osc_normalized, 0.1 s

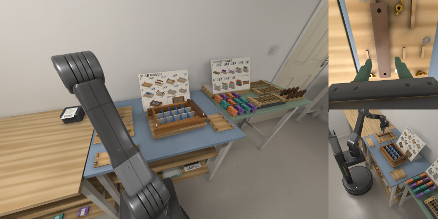R 601 199 941, 2 -1 -100, 0 -100 1, 53. Base. Camera -85 -21 1490, 76 -20 -62, -26 -97 0

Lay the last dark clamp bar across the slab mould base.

[0.001, 0.000, -0.081, -0.022, 0.000, 0.000, 0.04, 0.000, 0.000, 0.000]
